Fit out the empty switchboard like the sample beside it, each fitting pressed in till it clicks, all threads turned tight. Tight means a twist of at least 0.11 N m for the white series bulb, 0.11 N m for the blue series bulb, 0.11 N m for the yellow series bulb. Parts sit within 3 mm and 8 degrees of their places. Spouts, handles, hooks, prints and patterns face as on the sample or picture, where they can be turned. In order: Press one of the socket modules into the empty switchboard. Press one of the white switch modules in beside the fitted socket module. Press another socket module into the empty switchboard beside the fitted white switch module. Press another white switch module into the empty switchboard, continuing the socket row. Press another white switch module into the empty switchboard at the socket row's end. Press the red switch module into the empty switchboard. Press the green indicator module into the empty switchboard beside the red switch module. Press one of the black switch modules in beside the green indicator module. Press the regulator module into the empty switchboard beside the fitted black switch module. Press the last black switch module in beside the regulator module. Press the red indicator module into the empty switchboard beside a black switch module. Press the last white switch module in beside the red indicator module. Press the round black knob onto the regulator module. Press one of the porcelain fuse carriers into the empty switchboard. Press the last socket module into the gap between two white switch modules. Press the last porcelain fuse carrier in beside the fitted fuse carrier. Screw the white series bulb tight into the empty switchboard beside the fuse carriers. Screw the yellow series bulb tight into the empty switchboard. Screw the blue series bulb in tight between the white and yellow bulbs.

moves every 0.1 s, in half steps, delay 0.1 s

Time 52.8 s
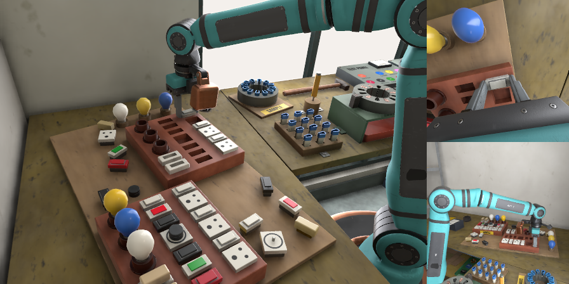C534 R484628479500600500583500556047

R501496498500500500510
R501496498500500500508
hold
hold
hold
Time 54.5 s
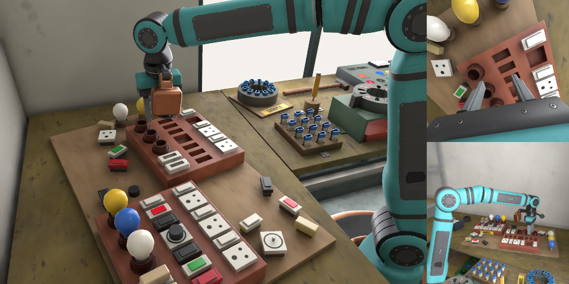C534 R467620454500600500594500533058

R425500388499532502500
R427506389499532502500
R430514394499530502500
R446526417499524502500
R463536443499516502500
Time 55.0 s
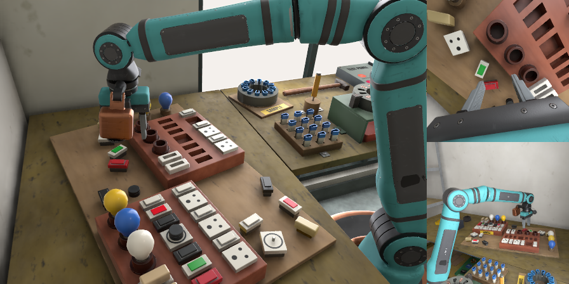C534 R450621430500600500600500510058

R482536471500510500500
R493528487
R499518494
R502508497
hold
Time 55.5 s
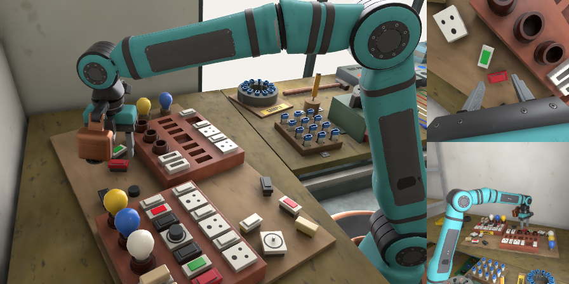C534 R445628422500600500600500501058

hold
hold
R501506498
R501516498
R501526498
R501528498
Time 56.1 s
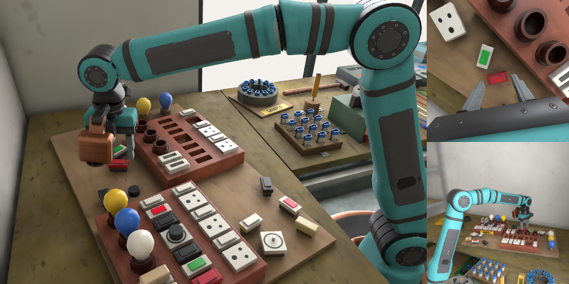C534 R445630422500600500600500502058

R503522500
R503514500
hold
hold
hold
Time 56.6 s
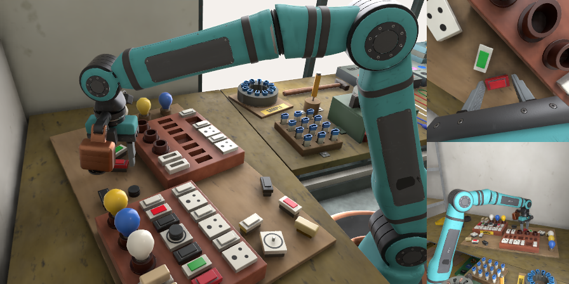C534 R445635422500600500600500502058

R501496498499500502478
hold
hold
hold
hold
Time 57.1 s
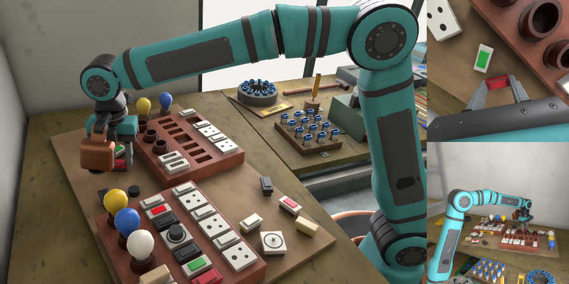C534 R445635422500600500600500502047

hold
R503478500
R503456500
R504422498500498500500
R513404500500496500500
R548408500500486500500
R588428501500474500500
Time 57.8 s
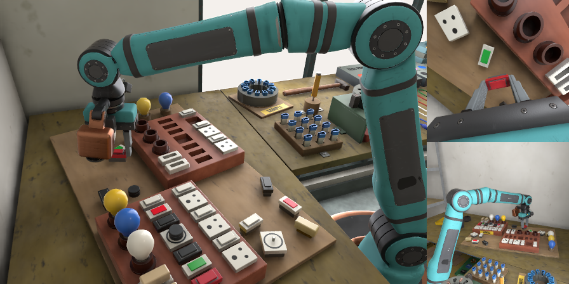C534 R446624422500600500600500503047

R624456501500464500500
R640480500501458498500
R644496501501458498500
R644500501501456498500
R644502501500456500500
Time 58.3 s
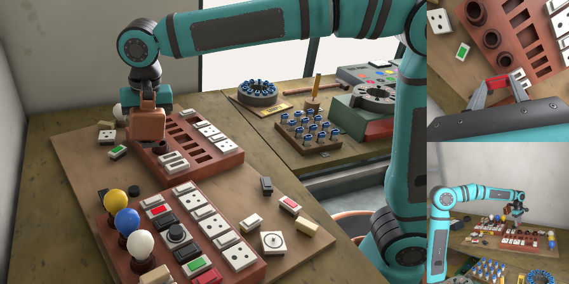C534 R469615423500600500596500528047

R640506500500458500500
R616520502500466500500
R586534501501476498500
R548538500501486498500
R524530499
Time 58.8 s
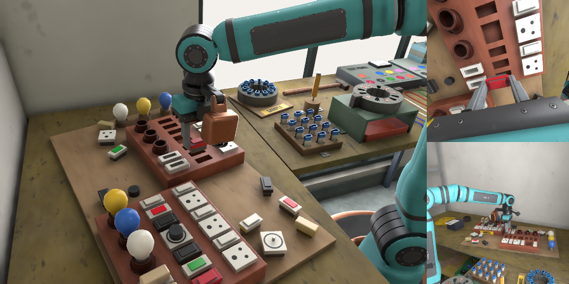C534 R496619423499600500585501553047

R508518499
R503508500
hold
hold
hold
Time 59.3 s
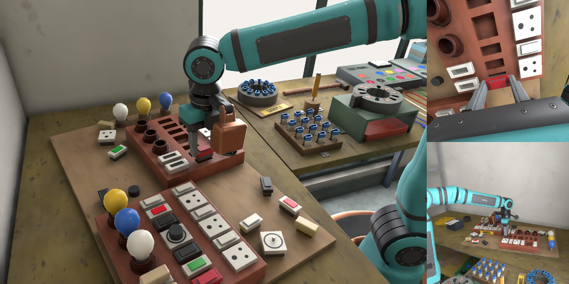C534 R499623423500600500583500556047

R502502501
R502506501
R502510501
R503510500
R501506498
R501502498
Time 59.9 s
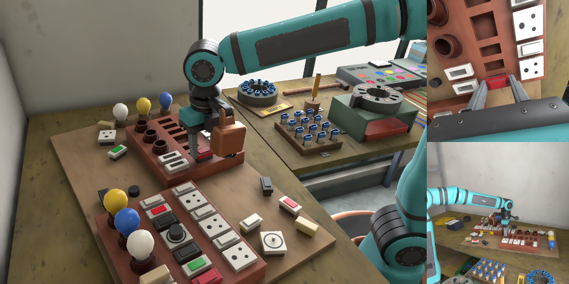C534 R499625424500600500583500556047

hold
hold
R503512500
R503524500
R503532500
R501534498
